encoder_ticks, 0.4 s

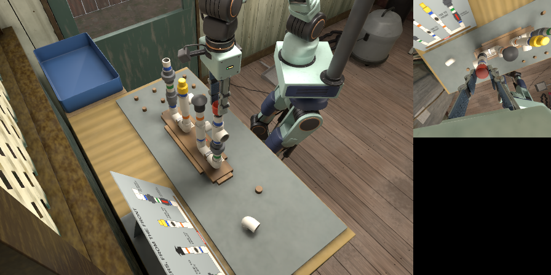R joints -43 28 18 66 -8 86 31, 352 445 362, 0 0 -100, 47 -88 0, 33. Torso joints 415. Base. Camera 362 1001 926, 3 -61 -79, -100 -3 -1
1557,2371,2248,2804,1956,3030,2401,33,415,0,0,2048

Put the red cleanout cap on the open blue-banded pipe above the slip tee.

1556,2369,2245,2844,1951,2991,2408,0,415,0,0,2048
